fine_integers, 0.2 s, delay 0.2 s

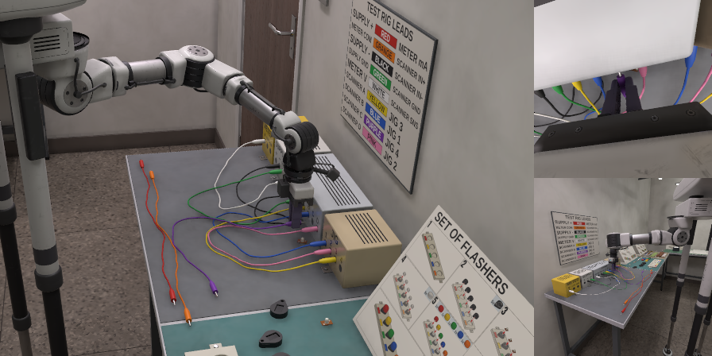R 678 -304 46, 0 0 -100, -35 -94 0, 10. Base. Camera -253 -1430 946, 53 71 -47, 82 -58 5
67772,-30387,4618,30911,-5511,12,982,0,0,0

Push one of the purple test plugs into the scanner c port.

68582,-30566,4611,30810,-5600,84,0,-8,-3,0
